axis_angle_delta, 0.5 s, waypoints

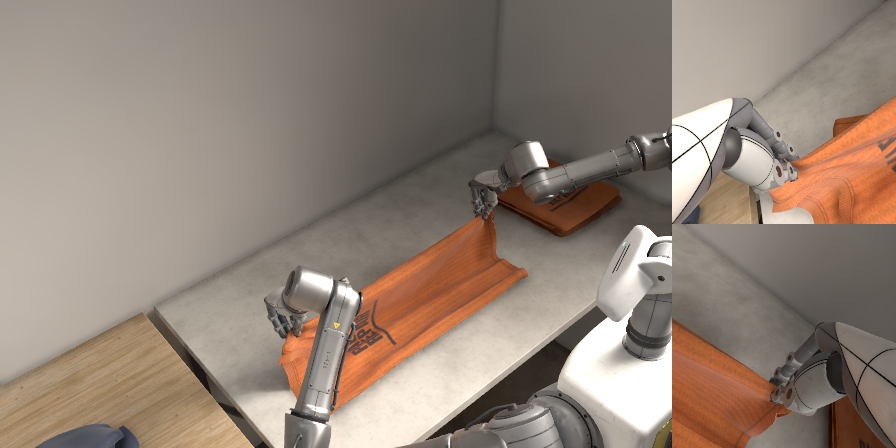R 659 -294 149, 2 0 -100, 100 1 2, 0, tips 17 42 135, 26 55 136, 4 53 135, -11 52 131. L 654 307 150, 2 0 -100, -100 0 -2, 0, tips 17 -40 135, 26 -54 136, 7 -56 136, -11 -51 132. Base. Camera -274 799 1195, 66 -45 -60, -61 -79 -8

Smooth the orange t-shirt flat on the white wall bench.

right position: -5.6 -0.1 5.9; rotation: 0.02 1.00 0.07 0.4; thumb: 0.5 4.1 -2.2; index: -0.7 -2.5 -1.3; middle: 0.1 -1.2 -0.7; ring: 0.0 0.0 0.0
left position: -5.6 0.1 6.0; rotation: -0.31 0.95 -0.09 0.4; thumb: 0.6 -4.3 -2.3; index: -0.9 2.5 -1.3; middle: -0.1 1.4 -0.7; ring: 0.0 0.0 0.0
base: 0.0 0.0 0.0
